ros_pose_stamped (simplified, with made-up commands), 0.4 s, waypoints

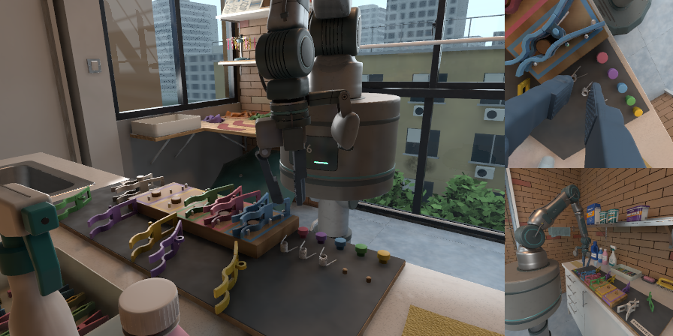R 458 121 116, -5 5 -100, -59 80 7, 22. Base. Camera 967 414 347, -76 -58 -28, -60 80 -3
pose: {position: {x: 0.4578, y: 0.1212, z: 0.1159}, orientation: {x: 0.312, y: -0.949, z: -0.033, w: 0.015}}
gripper: {position: 0.0220}
base: {forward: 0.0000, left: 0.0000, turn_left: 0.000}

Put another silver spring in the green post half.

pose: {position: {x: 0.4775, y: 0.2037, z: 0.0750}, orientation: {x: 0.484, y: -0.873, z: -0.046, w: 0.025}}
base: {forward: 0.0000, left: -0.0001, turn_left: 0.000}
